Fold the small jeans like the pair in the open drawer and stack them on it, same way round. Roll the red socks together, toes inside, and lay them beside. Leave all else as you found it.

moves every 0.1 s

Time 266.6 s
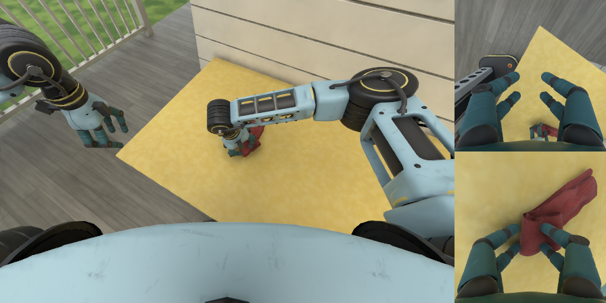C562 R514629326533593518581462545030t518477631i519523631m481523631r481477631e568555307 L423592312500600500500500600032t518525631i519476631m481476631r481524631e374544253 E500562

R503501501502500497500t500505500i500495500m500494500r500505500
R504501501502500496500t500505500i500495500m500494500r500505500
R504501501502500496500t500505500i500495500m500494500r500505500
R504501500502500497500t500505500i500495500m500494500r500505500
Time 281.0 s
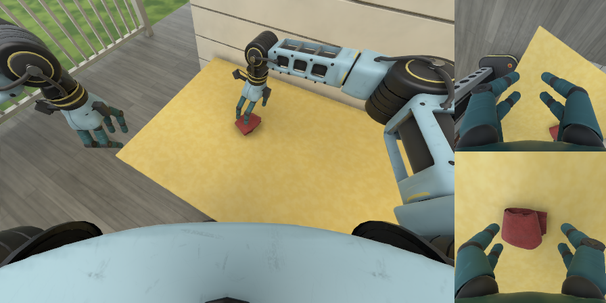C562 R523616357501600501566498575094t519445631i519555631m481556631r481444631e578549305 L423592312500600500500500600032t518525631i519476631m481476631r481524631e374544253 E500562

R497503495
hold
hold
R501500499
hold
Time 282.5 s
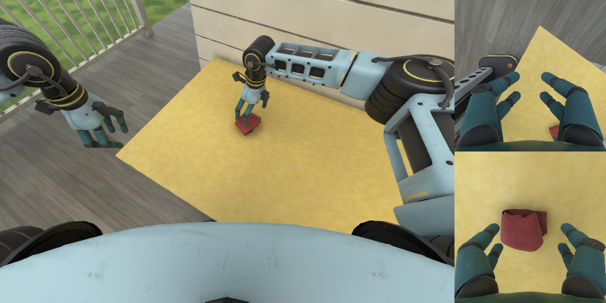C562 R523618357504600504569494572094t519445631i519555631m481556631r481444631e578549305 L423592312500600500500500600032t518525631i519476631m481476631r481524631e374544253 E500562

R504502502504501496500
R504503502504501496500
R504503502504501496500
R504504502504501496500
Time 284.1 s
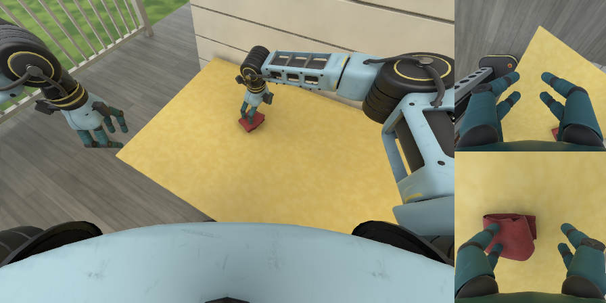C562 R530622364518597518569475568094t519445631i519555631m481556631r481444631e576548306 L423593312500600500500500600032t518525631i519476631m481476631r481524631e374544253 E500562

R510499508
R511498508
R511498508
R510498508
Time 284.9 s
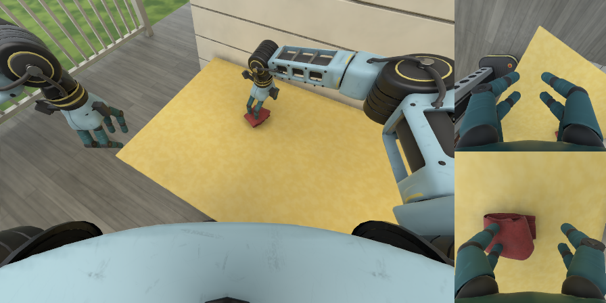C562 R536621369518597518569475568094t519445631i519555631m481556631r481444631e577549305 L423593312500600500500500600032t518525631i519476631m481476631r481524631e374544253 E500562

R506499504
R505499503
hold
R502499500
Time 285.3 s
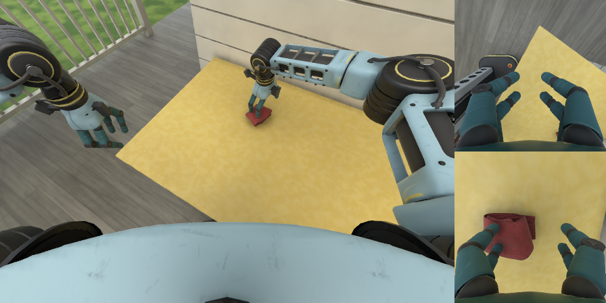C562 R537621371518597518569475568094t519445631i519555631m481556631r481444631e577549305 L423593312500600500500500600032t518525631i519476631m481476631r481524631e374544253 E500562

hold
hold
R501497499
R500495498500501500500
R500492497
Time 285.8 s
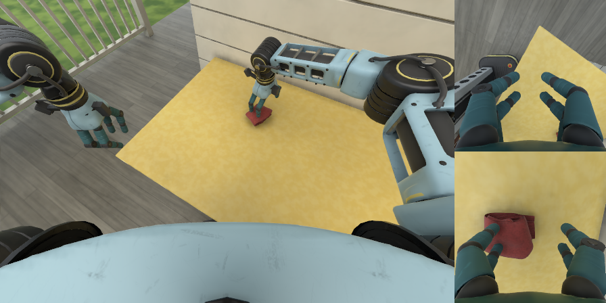C562 R537620371518597518569474568094t519445631i519555631m481556631r481444631e577549305 L423593312500600500500500600032t518525631i519476631m481476631r481524631e374544253 E500562

R500491497
R500491497501501500500
R500492497
R500494498500501500500
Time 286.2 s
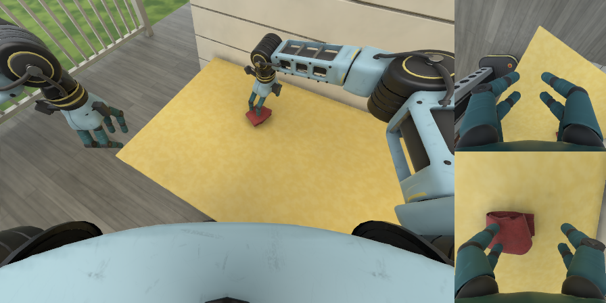C562 R537618370519597518569474567094t519445631i519555631m481556631r481444631e577547305 L423593312500600500500500600032t518525631i519476631m481476631r481524631e374544253 E500562

hold
hold
hold
hold
R498500495501501500500t500512500i500488500m500488500r500512500
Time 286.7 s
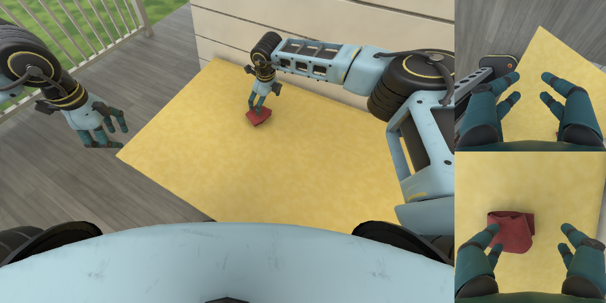C562 R537617370519597518570474567094t519445631i519555631m481556631r481444631e577547305 L423593312500600500500500600032t518525631i519476631m481476631r481524631e374544253 E500562

R494500491501502500500
R491500489501503499500t500511500i500488500m500488500r500512500
R490500488501504499500t500512500i500488500m500488500r500511500
R490500488501504499500t500512500i500488500m500488500r500512500
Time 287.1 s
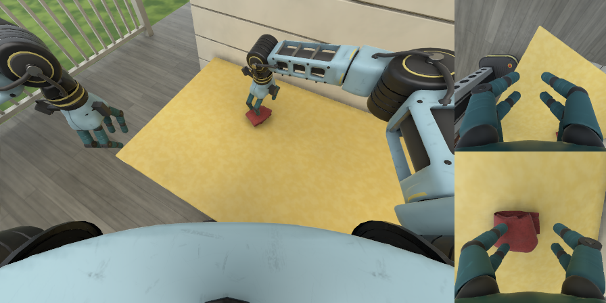C562 R534617367520596518571473565066t519459631i519542631m481542631r481458631e577547305 L423593312500600500500500600032t518525631i519476631m481476631r481524631e374544253 E500562

R490501489501504499500t500512500i500488500m500488500r500512500
R490502489501503499500t500505500i500489500m500488500r500512500
R491503490501502498500t500505500i500495500m500495500r500505500
R491504490501502498500t500504500i500495500m500495500r500505500
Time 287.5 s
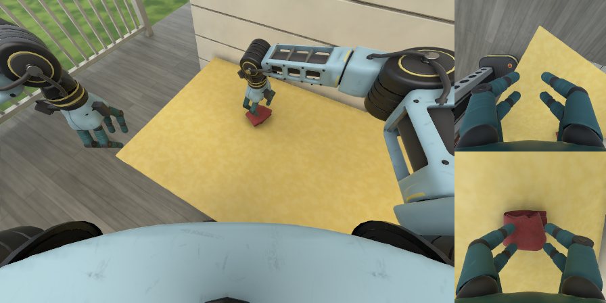C562 R531618364522596519574471561043t519470631i519529631m481529631r481470631e575547306 L423593312500600500500500600032t518525631i519476631m481476631r481524631e374544253 E500562

R492505490502502498500t500505499i500495499m500495499r500505499
R493507491502502498500t500501500i500499500m500499500r500501500
R495508493i500499500m500499500r500501500
R495509494501501498500
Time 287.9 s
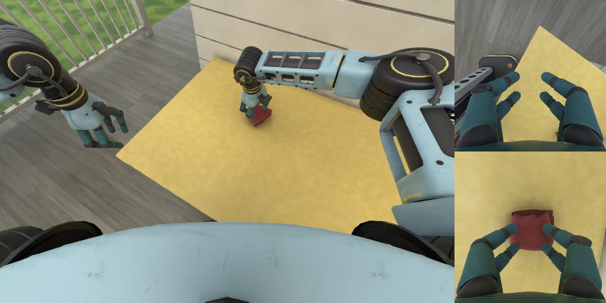C562 R528620362525595520574468559037t519473631i519527631m481527631r481473631e574547306 L423593312500600500500500600032t518525631i519476631m481476631r481524631e374544253 E500562

R496509495501501498500
R496509495502501498500
R497509496
R497510496502501499500
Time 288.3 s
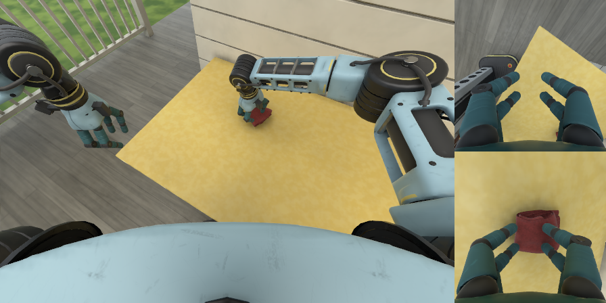C562 R527623360527594521574465558037t519473631i519526631m481526631r481473631e572549307 L423593312500600500500500600032t518525631i519476631m481476631r481524631e374544253 E500562

R497510496502500498500
R498510496
R498508497
R499507498
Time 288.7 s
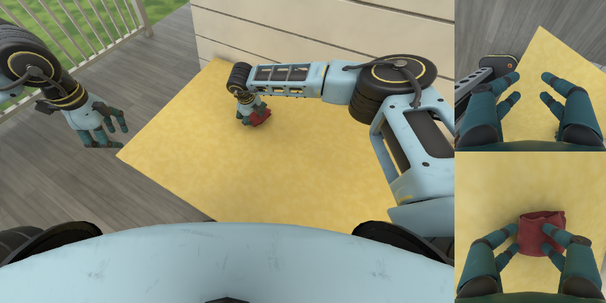C562 R525627359529593523573463557037t519473631i519526631m481526631r481473631e570550307 L423593312500600500500500600032t518525631i519476631m481476631r481524631e374544253 E500562

R499505498
R500504498
R500503499
R501502499
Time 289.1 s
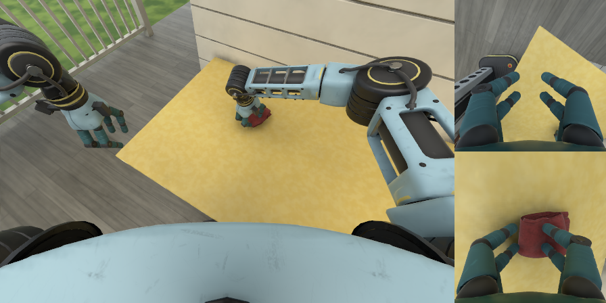C562 R525628359529593523573463557037t519473631i519526631m481526631r481473631e569551307 L423593312500600500500500600032t518525631i519476631m481476631r481524631e374544253 E500562

hold
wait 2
R501500499
R501500499501500499500t500505500i500495500m500495500r500505500
R502501500501500498500
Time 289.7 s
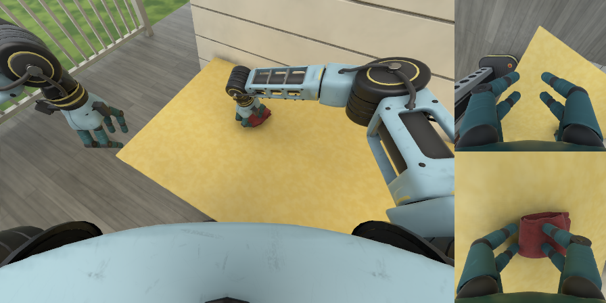C562 R525629359529593523573463557036t519474631i519526631m481526631r481474631e569551307 L423593312500600500500500600032t518525631i519476631m481476631r481524631e374544253 E500562

R503501501502500497500t500506500i500495500m500495500r500505500
R503500501502500497500t500506500i500495500m500495500r500505500
R503500501503500497500t500506500i500495500m500495500r500505500
R503500501t500506500i500495500m500495500r500505500
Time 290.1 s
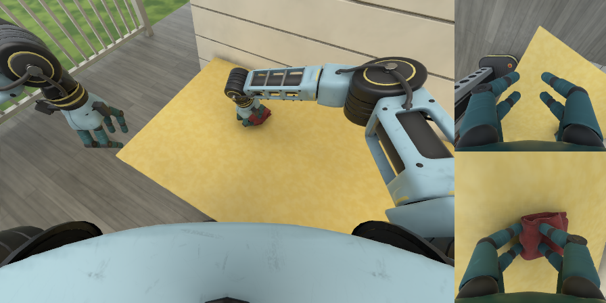C562 R526629360533591525572459556022t519482631i519520631m481520631r481480631e568551307 L423593312500600500500500600032t518525631i519476631m481476631r481524631e374544253 E500562

R504501501502500498500t500506500i500495500m500495500r500505500
R504501501502500498500t500506500i500494500m500495500r500505500
R504501501502500498500t500506500i500494500m500495500r500505500
R503501501502500498500t500506500i500494500m500494500r500505500
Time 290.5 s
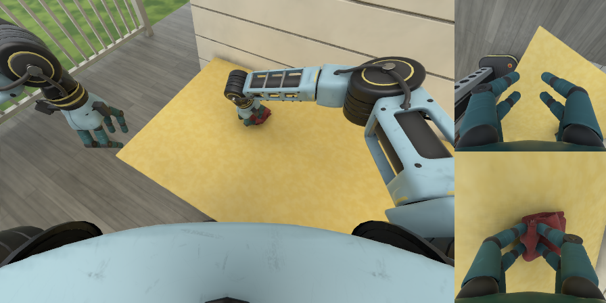C562 R527629361535590527571456555011t519489632i519516632m481516632r481485631e568551307 L423593312500600500500500600032t518525631i519476631m481476631r481524631e374544253 E500562

R503501501t500506500i500494500m500494500r500506500
R503501501501500498500t500507499i500493499m500493499r500506499
R503501501502500498500t500507499i500492499m500492499r500507499
R503501501502500498500t500503499i500496498m500496498r500507499
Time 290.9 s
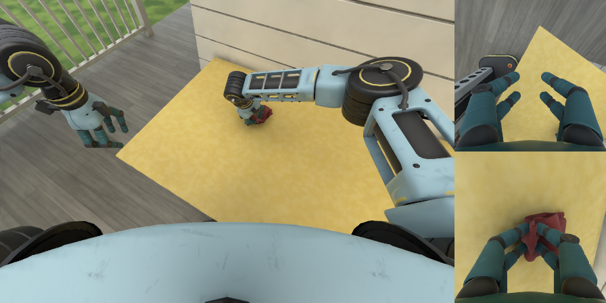C562 R527630361537588529570453554006t519493632i519515633m481514633r481488632e567551307 L423593312500600500500500600032t518525631i519476631m481476631r481524631e374544253 E500562

R503501500t500503499i500494498m500495498r500503499
R503500500501500499500t500508496i500487495m500488495r500509496
Rt500512494i500481492m500481492r500515493
Rt500514493i500477490m500478490r500519491
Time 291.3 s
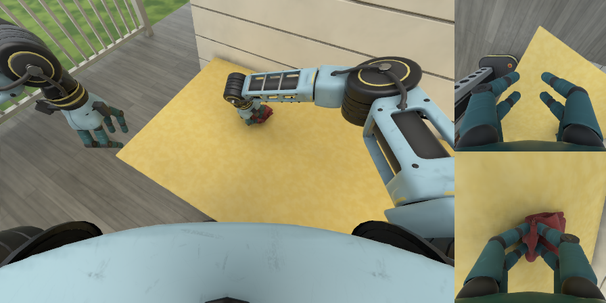C562 R528629362538587530569451554004t519494632i519514633m481513632r481490631e567551307 L423593312500600500500500600032t518525631i519476631m481476631r481524631e374544253 E500562

hold
Rr500517492
R501501499
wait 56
R501498499
R500495498499500501500
R500491496498499502500
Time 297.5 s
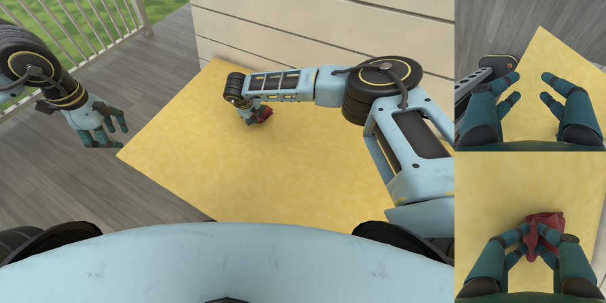C562 R528629361538588529569452554004t519494632i519514633m481512632r481490631e567551307 L423593312500600500500500600032t518525631i519476631m481476631r481524631e374544253 E500562

R499489495498498503500
R497488493498497503500
R495489490497496504500
R494491487497496503500
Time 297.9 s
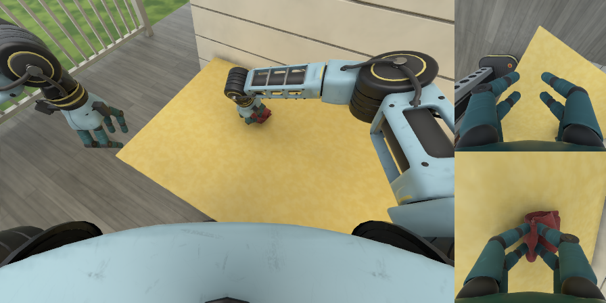C562 R526626359534589529569455557004t519494632i519514633m481512632r481490631e569549307 L423592312500600500500500600032t518525631i519476631m481476631r481524631e374544253 E500562

R494493485497496503500
R493495482497496503500
R493497480497496503500
R493498479497496503500
